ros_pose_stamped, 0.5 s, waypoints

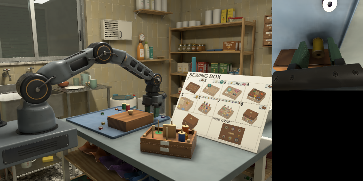R 634 -68 38, -9 -2 -100, 25 -97 0, 42. Base. Camera -229 -947 381, 64 75 -17, 76 -65 -2
pose: {position: {x: 0.6342, y: -0.0677, z: 0.0382}, orientation: {x: 0.991, y: 0.126, z: -0.044, w: 0.007}}
gripper: {position: 0.0423}
base: {forward: 0.0000, left: 0.0000, turn_left: 0.000}

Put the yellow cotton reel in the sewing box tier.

pose: {position: {x: 0.6341, y: -0.0677, z: 0.0334}, orientation: {x: 0.991, y: 0.126, z: -0.044, w: 0.007}}
gripper: {position: 0.0223}
base: {forward: 0.0001, left: 0.0000, turn_left: 0.000}
